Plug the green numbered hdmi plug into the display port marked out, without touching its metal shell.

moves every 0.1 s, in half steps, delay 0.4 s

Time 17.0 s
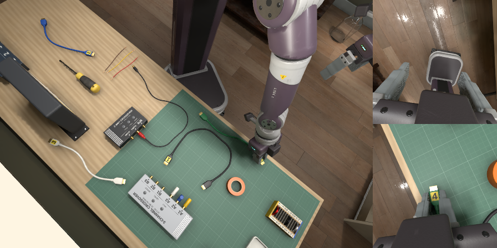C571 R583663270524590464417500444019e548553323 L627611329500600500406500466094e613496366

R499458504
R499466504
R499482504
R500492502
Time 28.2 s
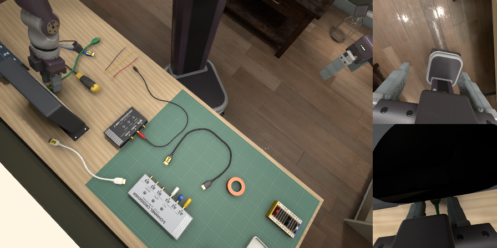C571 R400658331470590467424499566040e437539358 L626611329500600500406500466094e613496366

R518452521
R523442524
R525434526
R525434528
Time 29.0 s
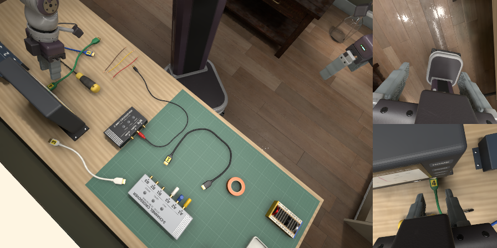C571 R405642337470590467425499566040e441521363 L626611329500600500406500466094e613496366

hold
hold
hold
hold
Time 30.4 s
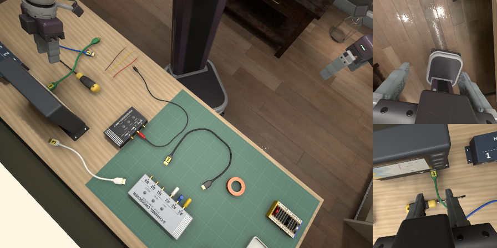C571 R409631341471590467425499566040e444512366 L626611329500600500406500466094e613496366

done
